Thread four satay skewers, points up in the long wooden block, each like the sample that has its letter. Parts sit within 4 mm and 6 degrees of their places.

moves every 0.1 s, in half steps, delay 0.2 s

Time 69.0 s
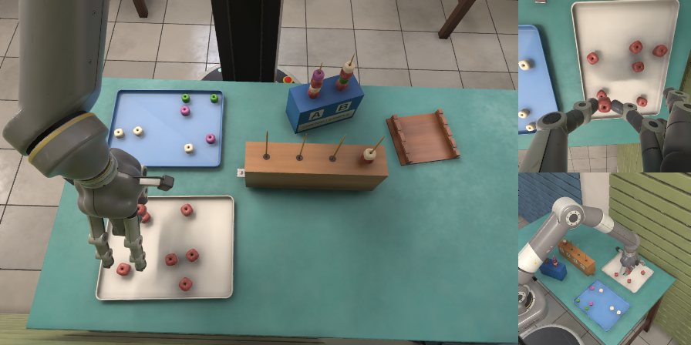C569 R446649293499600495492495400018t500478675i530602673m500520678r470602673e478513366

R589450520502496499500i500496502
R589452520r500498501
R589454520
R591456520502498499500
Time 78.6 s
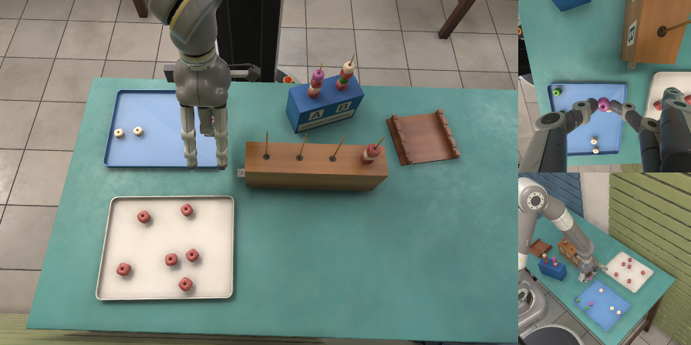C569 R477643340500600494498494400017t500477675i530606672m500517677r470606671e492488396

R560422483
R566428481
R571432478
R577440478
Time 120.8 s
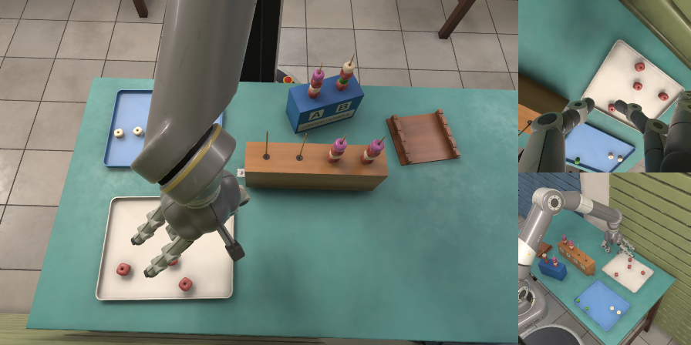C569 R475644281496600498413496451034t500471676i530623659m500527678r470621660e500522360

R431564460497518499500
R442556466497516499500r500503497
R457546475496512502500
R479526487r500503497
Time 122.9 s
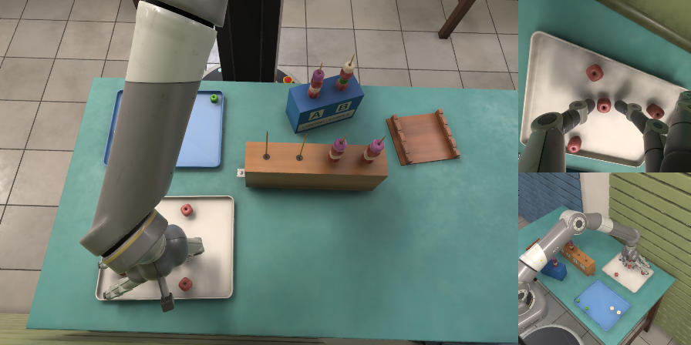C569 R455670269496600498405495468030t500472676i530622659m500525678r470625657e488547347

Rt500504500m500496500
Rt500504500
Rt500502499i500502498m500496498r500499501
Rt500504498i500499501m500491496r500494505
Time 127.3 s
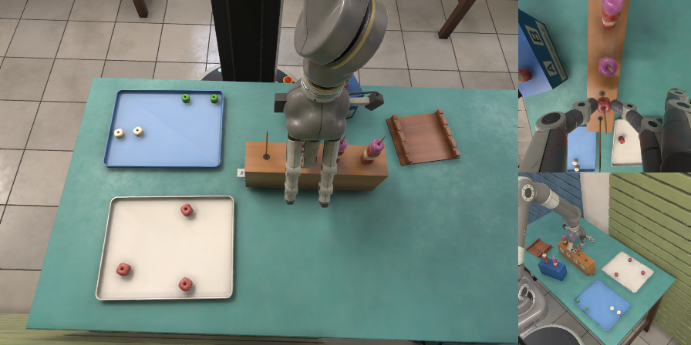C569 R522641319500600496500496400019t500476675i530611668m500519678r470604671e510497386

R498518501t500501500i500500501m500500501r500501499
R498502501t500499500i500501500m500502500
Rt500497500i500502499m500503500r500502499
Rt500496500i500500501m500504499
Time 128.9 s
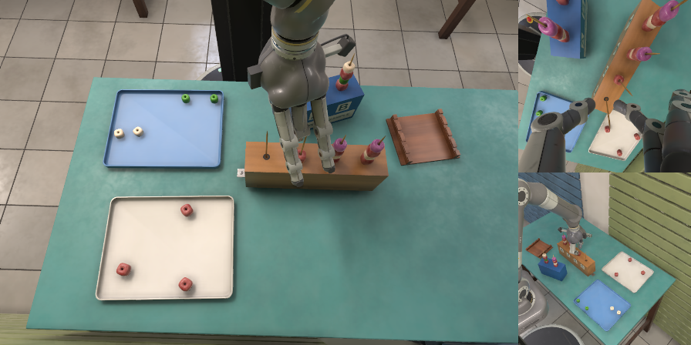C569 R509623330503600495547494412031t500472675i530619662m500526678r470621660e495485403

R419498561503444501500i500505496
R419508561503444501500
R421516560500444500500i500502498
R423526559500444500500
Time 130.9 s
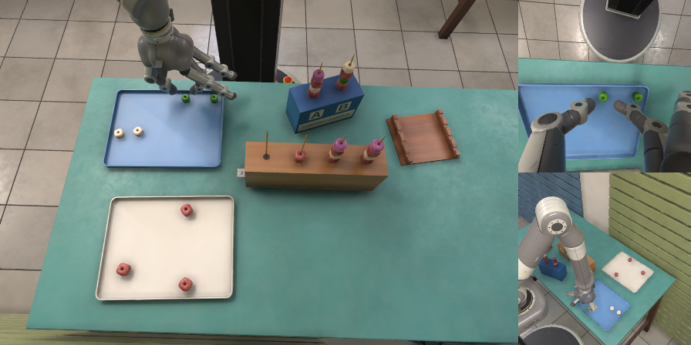C569 R453663372505600500600495498031t500472675i530622659m500526678r470625657e457497389

R502536499
R500530500
R501518502
hold
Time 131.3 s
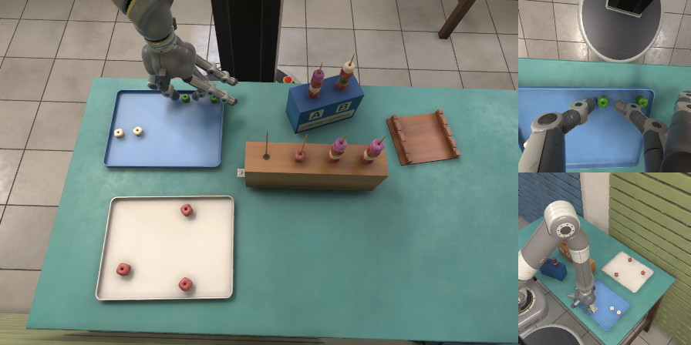C569 R454670372505600500600495498031t500472675i530622659m500526678r470625657e453503383

Rt500499501
Rt500502501i500502498m500495500
Rt500503501m500494500
Rt500504501
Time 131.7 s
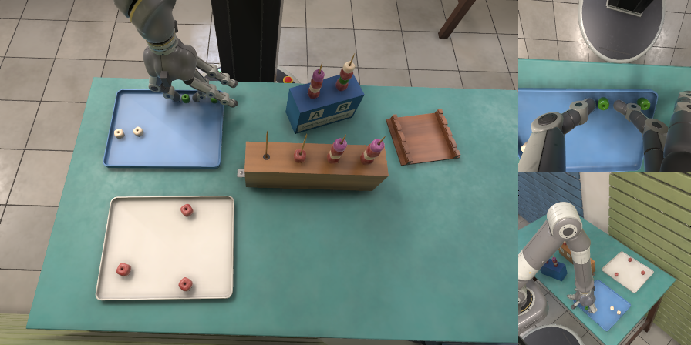C569 R454671372504600500600496498029t500472675i530622659m500525678r470625657e453503383

Rt500505500i500503497m500495500
Rt500505500
Rt500503500m500499500
Rt500504499i500503497m500494498r500498501
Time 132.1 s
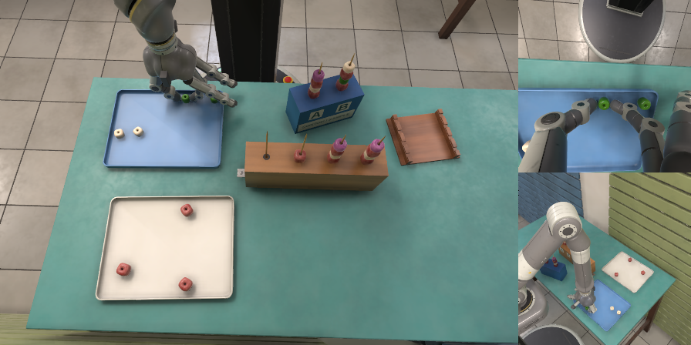C569 R454670372504600500600496498019t500476676i530621660m500519678r470625657e453503383

Rt500507498i500499500m500489496r500495505
R503498501t500509497i500495504m500486495r500493506
R502470499499504498500i500493505r500492506
R505438496499508498500t500509497i500494504r500492506
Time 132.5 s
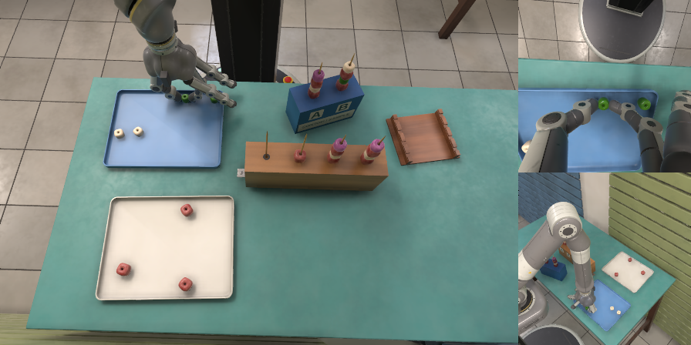C569 R454670372504600500600496498015t500478676i530616664m500516678r470621661e453503383

R514414492500516500500i500497502r500492506
R523406483500524500500i500500499m500489496r500492505
R535408474502526499500t500508497i500502499r500492505e593444569
R540412467502526499500m500490496r500492505
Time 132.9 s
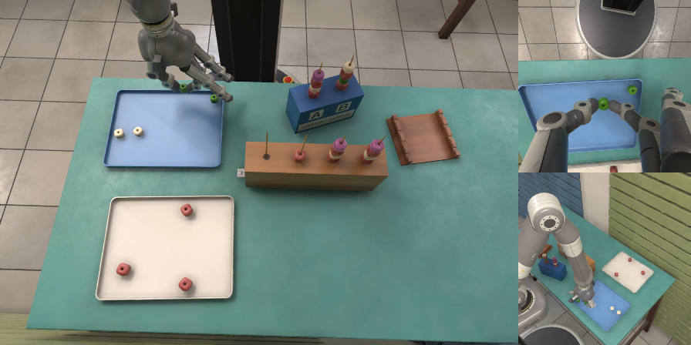C569 R457653369504600498599495486014t500478676i530606672m500516678r470611668e466490397

R546416461500528500500t500507498r500492505
R552420458502528499500r500492505
R556426454502528499500
R561432450502528499500
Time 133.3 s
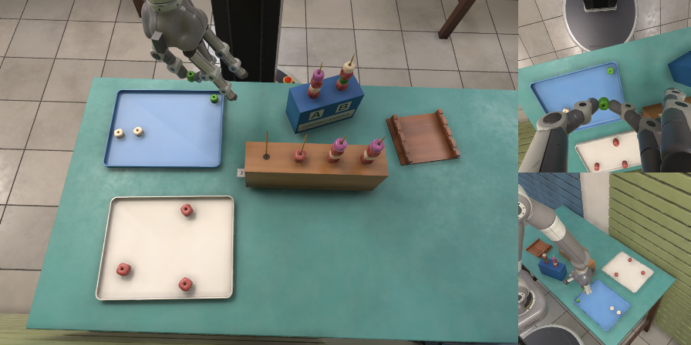C569 R467634362504600498594495466015t500478676i530607671m500516678r470601674e481481413

R565438448502528499500
R566442446500528500500m500490497r500501499
R570448444499526498500r500501499
R573452442499526498500m500491497r500500499
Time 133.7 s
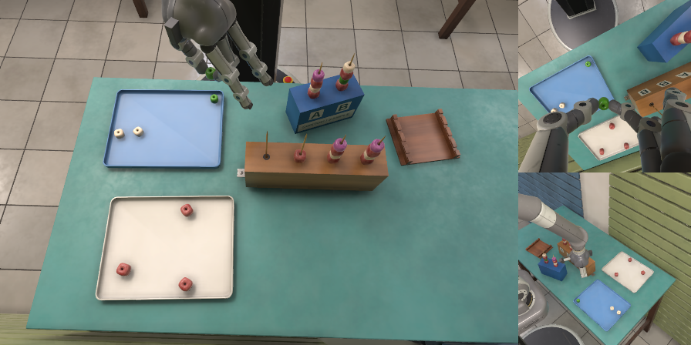C569 R481620350503600497584496446015t500478676i530607671m500516678r470598676e486479420

R575458442500526500500t500506498r500498500
R577464441502526499500t500505498m500492497r500497501
R576472439501528497500
R577480436499528498500i500501499m500493497r500500501
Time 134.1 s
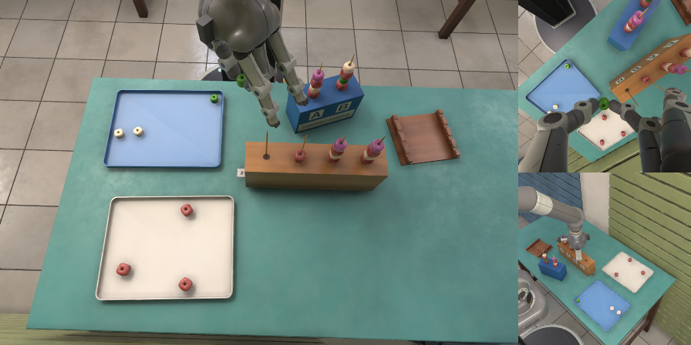C569 R497610338502600497571496430015t500479676i530607671m500517678r470596675e489480417

R579490436497526499500t500504499i500502498r500502499
R578502438497524499500t500505498
R562518452499522498500t500506498m500491497r500500499
R544526466499516498500t500507498i500504497m500490497r500499500
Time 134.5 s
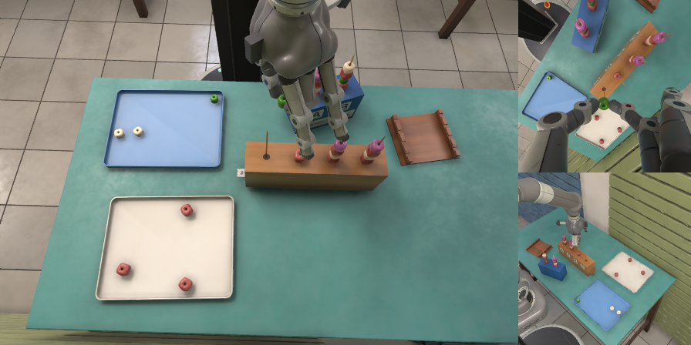C569 R515608324502600496555496416015t500478676i530604673m500517678r470597675e496484406

R523518482497508499500m500489496r500498501
Ri500505497
Rm500490496
Rt500506498i500505497m500491497
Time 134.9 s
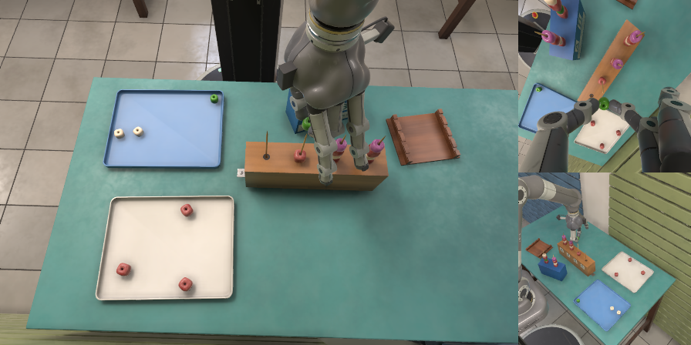C569 R521612319502600496548495412015t500479676i530603673m500517678r470596676e499487401

R500504500t500505498
R503520501m500492497
R503536501
R503538501
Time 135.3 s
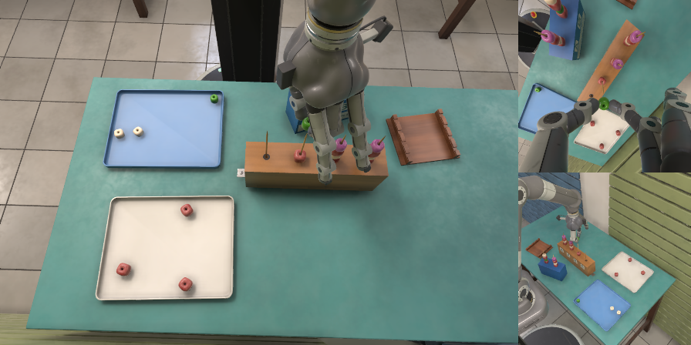C569 R521613319502600495548495412015t500479676i530608670m500517678r470595676e500487400

R502534499
R500538500
R499550503
R501564502e517522469
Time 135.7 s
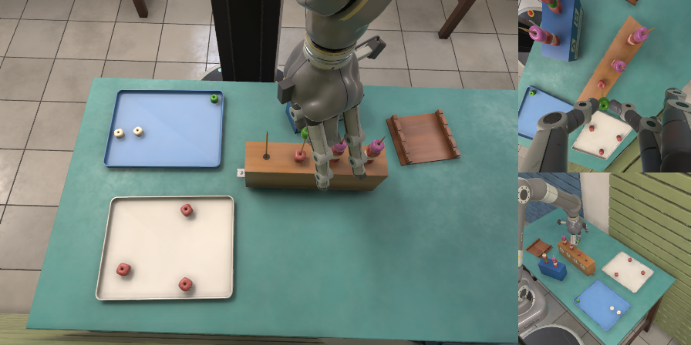C569 R522622319502600496548495412015t500479676i530608670m500517678r470595676e501490395

R501572502e518526462
R502566504t500506498m500491497r500499500e513526464
R499554503t500505499m500493498e509522470
R501530502499500498500t500502499m500498499r500501500
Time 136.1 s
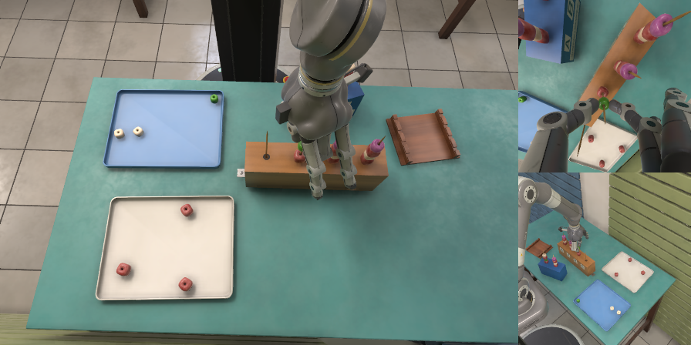C569 R522637319502600496548495412015t500479676i530608670m500517678r470595676e505495387

R500508500t500499500m500501500r500501500
Rt500498500m500502500
Rt500496500m500503500
R500500500t500496500m500503500
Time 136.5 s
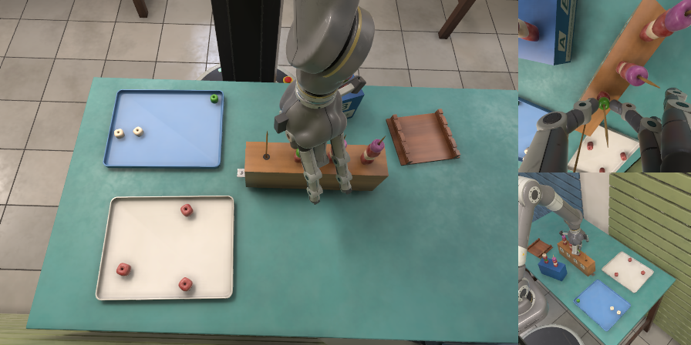C569 R522641320503600496548495412018t500477676i530608670m500519678r470596676e505497385

Ri500502499m500504500r500503498
Rt500499500i500508494r500516491
Ri500507495r500517491
Ri500512490m500501500r500516490
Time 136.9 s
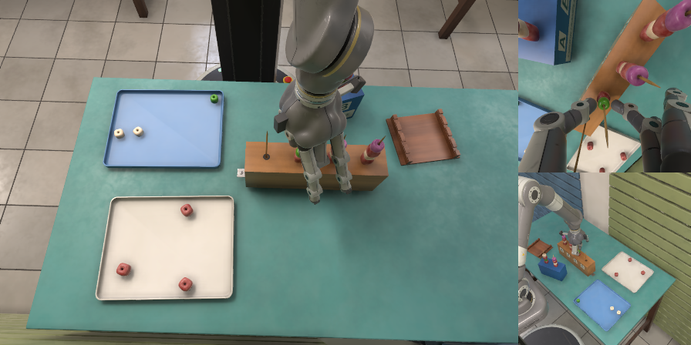C569 R522641320503600496548495412025t500474676i530609670m500522678r470600674e505497385

R500496500t500497500m500504500r500514490
R501474491500498500500t500496500i500509493m500504500r500512491
R499452477500496500500i500508493
R487452449500490500500t500498500r500504496
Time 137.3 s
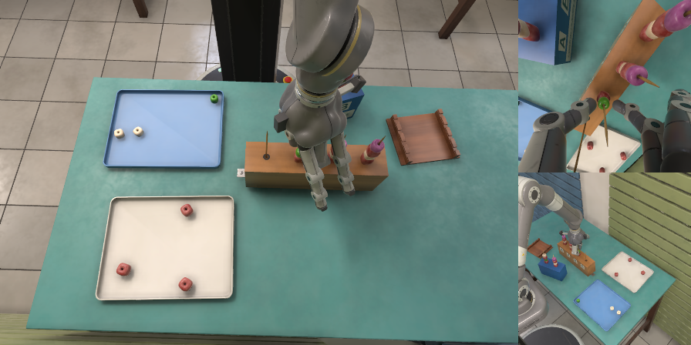C569 R522639319503600496548495413030t500472676i530616664m500526678r470620661e505496386

R471466423500482500500
R454484413503480501500i500503497
R440494417500482500500
R432504427499482498500i500506494
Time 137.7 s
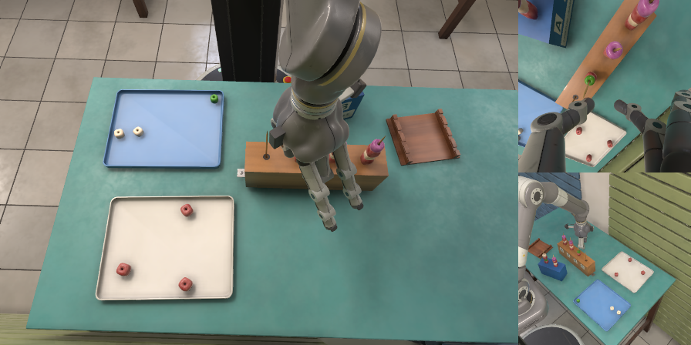C569 R516631304503600497558496419033t500470676i530619662m500527678r470624657e500498381

R427510431500482500500
R422518435498482501500
R422522440497480499500
R420522445497480499500
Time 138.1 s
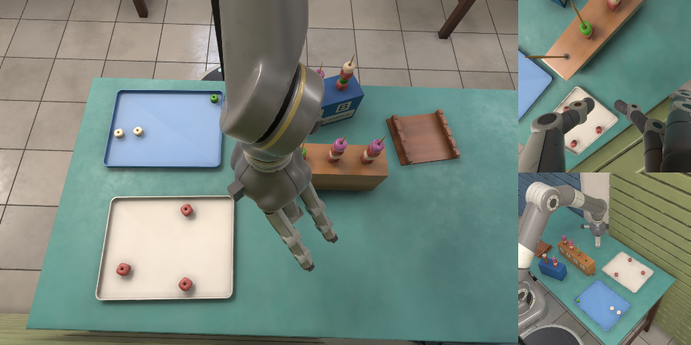C569 R500633288503600497569496428034t500470676i530619662m500527678r470624657e492507371

R416526447498482501500
R415530449498482501500
R415530454498482501500
R413532459500482500500
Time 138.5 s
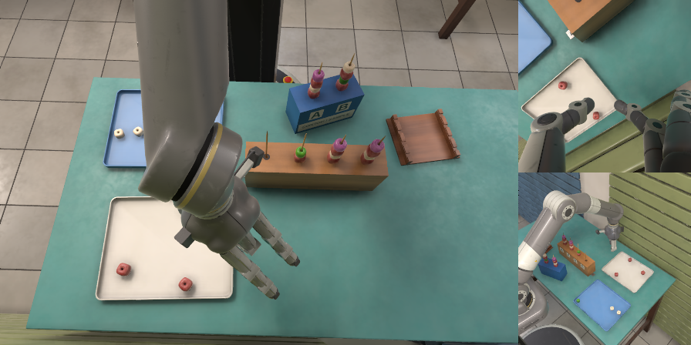C569 R482639276504600498579495440034t500470676i530619662m500527678r470624657e481517362

R414534461500482500500
R413538464497482499500
R410538469498480501500
R409540476498480501500i500503497
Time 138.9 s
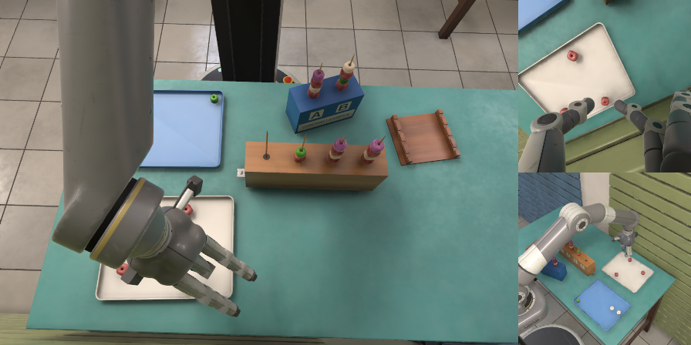C569 R463646267505600499587495452034t500470676i530619662m500527678r470624657e470531355

R411542481498482501500
R413546490498482501500i500503497
R414546498498482501500i500503497
R427540507498484501500
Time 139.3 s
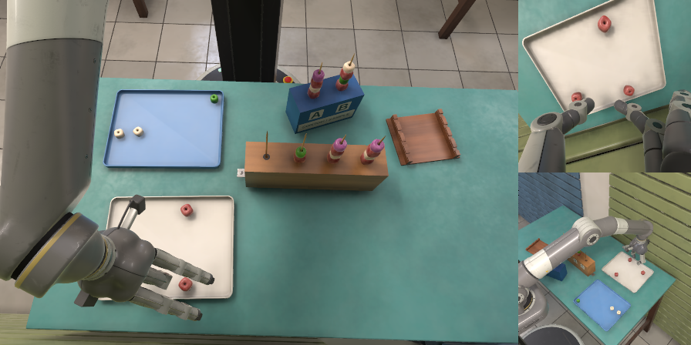C569 R443656263505600499594495466034t500470676i530617664m500527678r470624657e459546351

R445530513498488501500i500505496
R472516510
R491506504
R502500499500500500500i500505496
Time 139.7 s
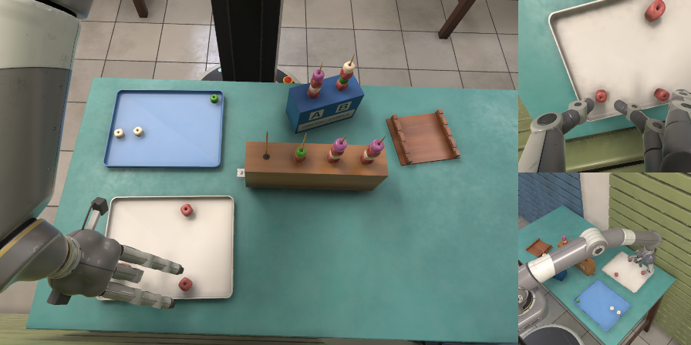C569 R430663265505600499596495474034t500470676i530619662m500527678r470624657e453553352

Ri500504496
hold
R500502500i500504496
R500516500
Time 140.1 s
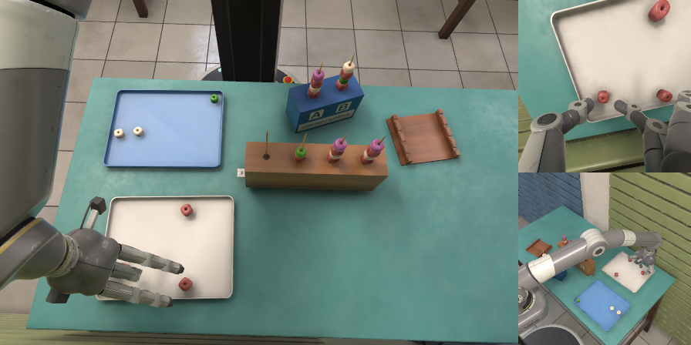C569 R431663265505600499596495474034t500470676i530621660m500527678r470624657e453553352

R501532502
R501536502498500501500
R500532500
R500518500
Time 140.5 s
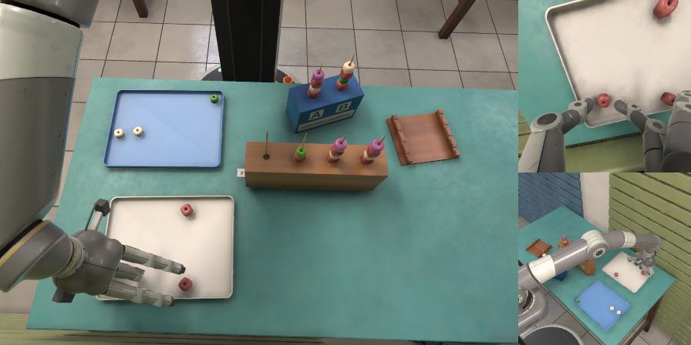C569 R431668265505600499596495474034t500470676i530621660m500527678r470624657e452556351

R500506500
hold
Rt500504500i500503497m500495499
Rm500494499
Rt500504500m500494500
